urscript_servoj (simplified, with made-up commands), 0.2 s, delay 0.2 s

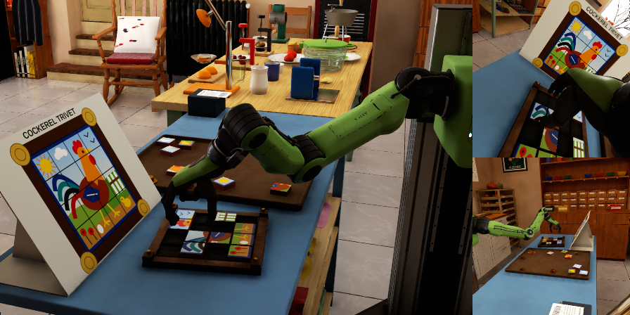R joints 50 49 71 -109 57, 501 -622 91, 3 0 -100, -4 -100 0, 56, tips 15 11 124, 24 82 125, 7 82 126, -10 41 64. Torso joints 517. Base. Camera 1430 -371 605, -92 -16 -37, -18 98 1
servoj([0.8665, 0.8609, 1.2433, -1.9004, 0.9998])
rq_move(107)
set_thumb([0.015, 0.011, 0.124])
set_index([0.024, 0.082, 0.125])
set_middle([0.007, 0.082, 0.126])
set_ring([-0.010, 0.041, 0.064])
set_torso([0.517])
set_base([0.000, 0.000, 0.0000])

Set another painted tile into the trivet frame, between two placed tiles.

servoj([0.8950, 0.8685, 1.2509, -1.9179, 0.9763])
rq_move(106)
set_thumb([0.016, 0.011, 0.124])
set_middle([0.006, 0.082, 0.126])
set_ring([-0.010, 0.041, 0.065])
